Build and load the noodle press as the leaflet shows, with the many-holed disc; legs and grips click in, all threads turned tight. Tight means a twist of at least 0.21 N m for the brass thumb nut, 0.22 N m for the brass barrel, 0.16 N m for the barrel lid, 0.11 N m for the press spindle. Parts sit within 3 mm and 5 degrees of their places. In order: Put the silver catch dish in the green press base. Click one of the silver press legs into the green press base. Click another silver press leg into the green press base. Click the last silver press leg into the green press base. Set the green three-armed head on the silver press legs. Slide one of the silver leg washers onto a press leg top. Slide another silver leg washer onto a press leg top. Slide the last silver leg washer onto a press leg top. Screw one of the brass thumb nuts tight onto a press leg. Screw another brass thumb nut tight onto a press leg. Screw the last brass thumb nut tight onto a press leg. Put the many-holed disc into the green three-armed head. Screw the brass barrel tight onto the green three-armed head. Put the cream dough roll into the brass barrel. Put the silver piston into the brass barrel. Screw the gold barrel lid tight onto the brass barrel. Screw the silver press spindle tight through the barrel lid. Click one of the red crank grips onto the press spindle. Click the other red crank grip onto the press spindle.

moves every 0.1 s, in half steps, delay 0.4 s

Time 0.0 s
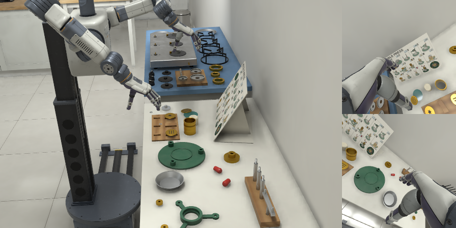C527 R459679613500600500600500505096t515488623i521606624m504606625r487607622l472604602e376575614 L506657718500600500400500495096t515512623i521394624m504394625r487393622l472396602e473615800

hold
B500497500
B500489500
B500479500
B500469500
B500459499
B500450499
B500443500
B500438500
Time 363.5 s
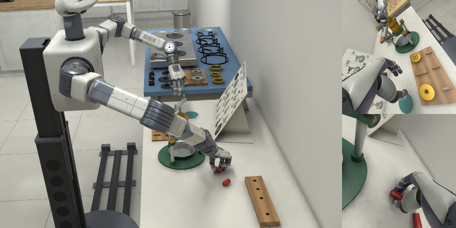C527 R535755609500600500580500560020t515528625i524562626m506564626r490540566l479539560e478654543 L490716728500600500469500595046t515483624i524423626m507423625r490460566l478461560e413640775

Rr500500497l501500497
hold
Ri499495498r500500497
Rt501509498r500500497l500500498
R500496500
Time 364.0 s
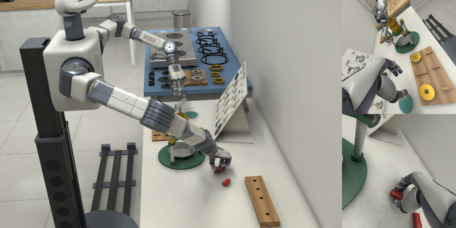C527 R535755608500600500580500560019t515530624i524562626m506564625r490540564l479539557e478654543 L490716728500600500469500595046t515483624i524423626m507423625r490460566l478461559e413640775

R496478498498498498500r500501497l500500498
R489454493494494495500
R470436481487484491500e486454456
R447428470482474482500r499501498l500501499e474446439
R429416468475462473500
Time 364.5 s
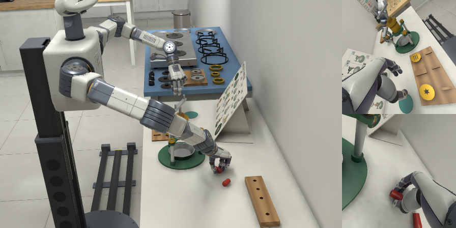C527 R535755609500600500580500560019t515529624i524561625m507564626r491540559l479539554e478654543 L490716728500600500469500595046t515483624i524423626m507423625r490460566l478461560e413640775

R420402476470454465500
R419396485470448457500
R420396494471442453500r500502499l500501499
R425398502475440447500e432482435
R433400509482440444500
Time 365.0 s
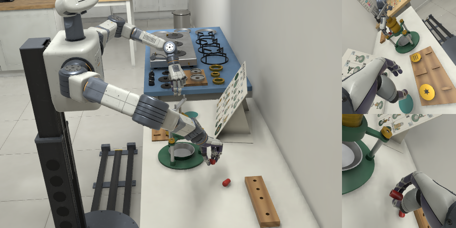C527 R526738603515598488567499574019t515529624i524561625m507564626r490541557l479540552e472642530 L490716728500600500469500595046t515483624i524423626m507423625r490460566l478461560e413641775

R438404514490442443500
R441402522496440443500
R446400533502440442500
R451402543508442443500
R456408556512446447500
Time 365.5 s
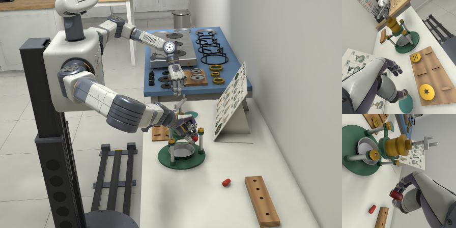C527 R507709601565575488521498598019t515529624i524561625m507564626r490543556l478541551e455635512 L490716728500600500469500595046t515483624i524423626m507423625r490460566l478461559e413641775

R465420569515450455500
R478452576516460465500
R490486575513470475500e539572526
R496516554510480485500e525578527
R499536526505490490500
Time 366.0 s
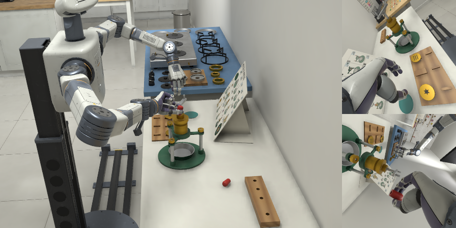C527 R495683611589536527472498596019t515529624i524561625m507564626r490543556l478541551e436638501 L490716728500600500469500595046t515483624i524423626m507423625r490460566l478461560e413641775

R499530506502496496500
R498512500
R500502500
hold
Ri500496499m499495498l500501500
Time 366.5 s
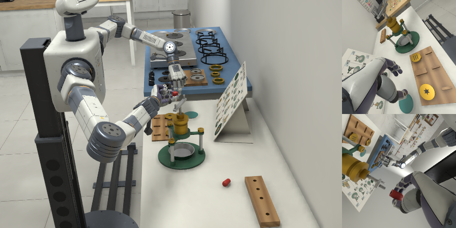C527 R490677629583509555445499584019t515529624i524561625m507564626r490543556l478541551e440656505 L490716728500600500469500595046t515483624i524423626m507423625r490460566l478461560e413641775

hold
R498502500
R498504502504500500500
R500508502
R500510500
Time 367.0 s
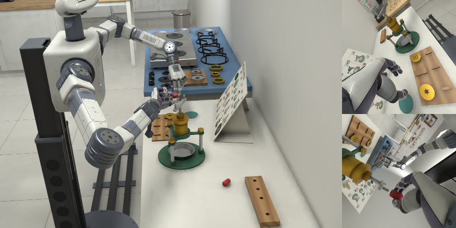C527 R490679629583509555445498583019t515529624i524561625m506564626r490543556l478541551e439660506 L490716728500600500469500595046t515483624i524423626m507423625r490460566l478461559e413641775

R500508500
R500508500
R500506500
R500508500
R500508500
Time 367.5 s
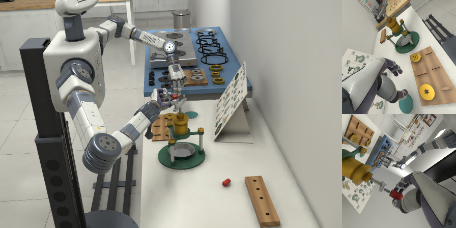C527 R490680629583508555445497583019t515529624i524561626m506564625r490543555l478542551e436665506 L490716728500600500469500595046t515483624i524423626m507423625r490460566l478461560e413641775

R500510500
R500510500
R500510500e483526506
R500510500e483524506
R500510500e485520505
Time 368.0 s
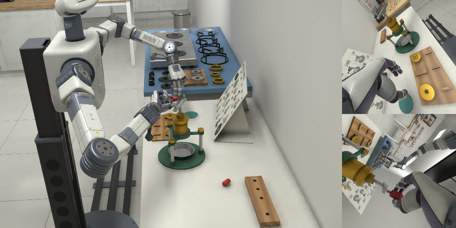C527 R490682629583508555445497583018t515529624i524561625m506564625r490543555l478542551e434670507 L490716728500600500469500595046t515483624i524423626m507423625r490460566l478461560e413641775

R500508500e489516505
R500510500e489514505
R500508500t500509498i499497499e492512503
Re496506502
hold
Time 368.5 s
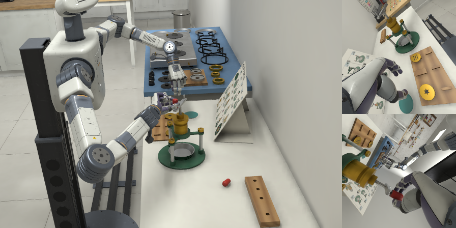C527 R490685629583508555445497583018t515529624i524561625m506563625r490543555l478542551e429676509 L490716728500600500469500595046t515483624i524423626m507423625r490460566l478461560e413641775

hold
hold
Rt501505499i500498500m500498499
R500500500502502500500t500501500i500499500m500499500
Rt500498500i500502500m500502500
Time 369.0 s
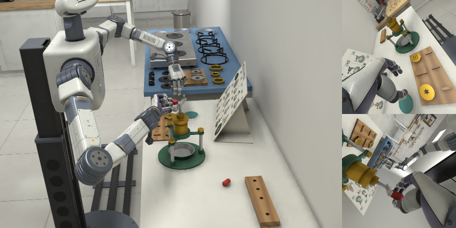C527 R490686629583508555445497583018t514529624i524561625m506563625r490543555l478542551e428678509 L490716728500600500469500595046t515483624i524423626m507423625r490460566l478461559e413641775

R500498500500500500500t500496500i500504500m500504500
R500484502t500496500i500505500m500505500
R500468502i500505500e546434483
R500460500t501499500i500504500r500500503l500500502e556410482
R500460500l500500503e546418485
R502464498500498500500r500498506l500499504
